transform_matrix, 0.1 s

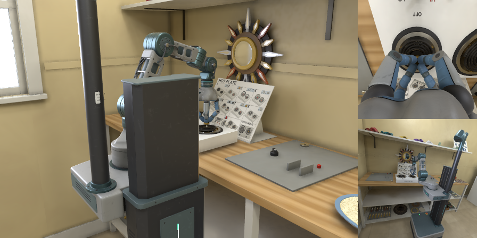R 228 -491 118, 0 0 -100, 72 -69 0, 9, tips 0 -15 154, 14 0 154, 0 14 154, -14 0 154. Base. Camera -911 479 505, 79 -56 -25, -58 -81 -2
matrix: 0.693 0.721 0.002 0.228 0.721 -0.693 0.001 -0.491 0.002 0.001 -1.000 0.118; gripper: 0.009; thumb: 0.000 -0.015 0.154; index: 0.014 0.000 0.154; middle: 0.000 0.014 0.154; ring: -0.014 0.000 0.154
base: 0.000 0.000 0.000

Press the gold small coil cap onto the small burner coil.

matrix: 0.694 0.720 0.002 0.227 0.720 -0.694 0.000 -0.492 0.002 0.001 -1.000 0.114; gripper: 0.000; thumb: 0.000 -0.003 0.148; index: -0.007 0.000 0.141; middle: 0.000 -0.006 0.142; ring: 0.007 0.000 0.141
